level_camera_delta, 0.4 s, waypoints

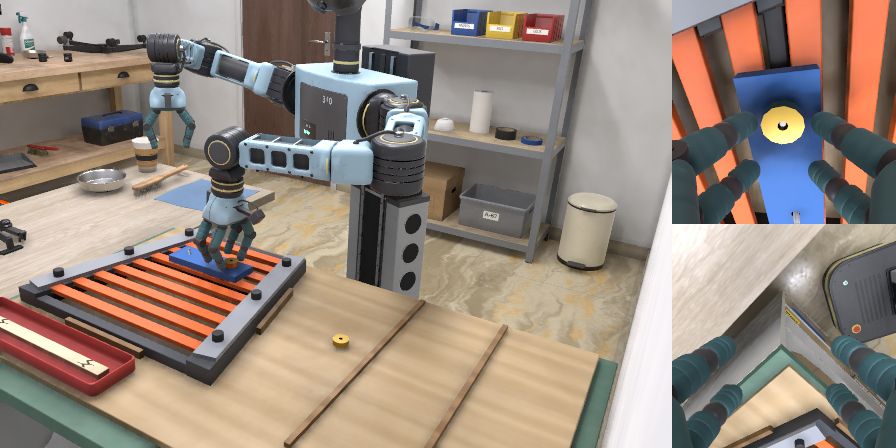R -391 390 1452, 0 100 0, 97 0 26, 60, tips 19 -38 131, 19 38 131, -19 37 131, -19 -38 131. L -196 511 1068, -7 100 6, -61 0 -79, 33, tips 19 25 131, 19 -25 131, -19 -24 131, -19 25 131. Base. Camera 587, 2 38 93, 100 -4 0

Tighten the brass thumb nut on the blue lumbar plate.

R500500500t500500500i500500501m500500500r500500500 L498501482499374500501t500500500i500499500m500500500r500500500 B500500500
